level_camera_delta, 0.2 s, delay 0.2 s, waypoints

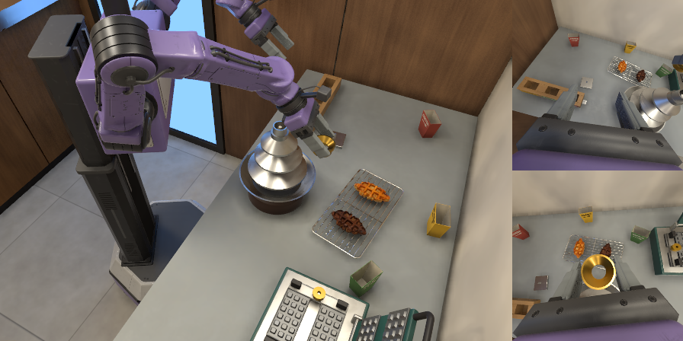R 169 664 670, 62 76 -19, -28 0 -96, 56. L 84 621 1006, 72 65 -26, -33 -1 -94, 70. Base. Camera 956, 0 75 66, 100 0 0

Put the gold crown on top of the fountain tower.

R416464562501488499490 L500499498500499499500 B500500501
